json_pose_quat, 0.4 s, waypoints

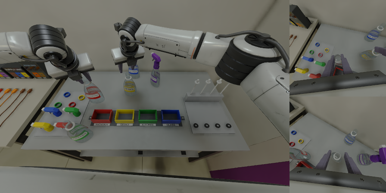R 612 131 964, 44 24 -87, 47 -88 0, 55. L 498 306 980, 44 24 -86, 48 -88 0, 26. Base. Head 3 52. Camera 145 5 1324, 61 4 -79, 6 -100 0
{"right": {"position": [0.612, 0.131, 0.964], "rotation": [0.065, -0.937, -0.235, -0.249], "gripper": 0.055}, "left": {"position": [0.498, 0.306, 0.980], "rotation": [0.064, -0.935, -0.242, -0.253], "gripper": 0.026}, "base": [0.000, 0.000, 0.000], "head": [0.059, 0.907]}

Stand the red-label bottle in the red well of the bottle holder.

{"right": {"position": [0.612, 0.130, 0.964]}, "left": {"position": [0.415, 0.263, 0.977], "rotation": [0.051, -0.948, -0.184, -0.253], "gripper": 0.021}, "head": [0.057, 0.907]}
